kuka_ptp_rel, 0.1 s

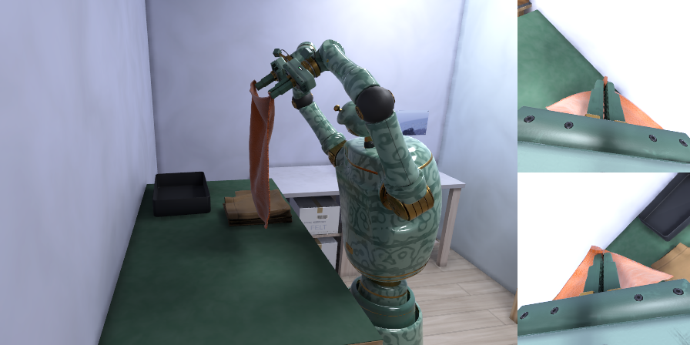R joints 162 46 -80 99 -132 125 -136, 465 -237 570, 84 0 -54, -31 -82 -48, 3. L joints 164 9 -83 81 -130 121 -115, 464 2 567, 84 0 -55, 32 -82 48, 4. Torso joints 212. Base. Camera 722 1132 677, -18 -94 -30, -98 18 1

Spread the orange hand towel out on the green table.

R: PTP_REL {A1 0.30, A2 -1.14, A3 -0.22, A4 -0.10, A5 0.33, A6 0.98, A7 0.48}
R: GRIP(3.4)
L: PTP_REL {A1 0.08, A2 1.40, A3 0.24, A4 1.12, A5 0.72, A6 0.70, A7 -0.39}
L: GRIP(4.0)
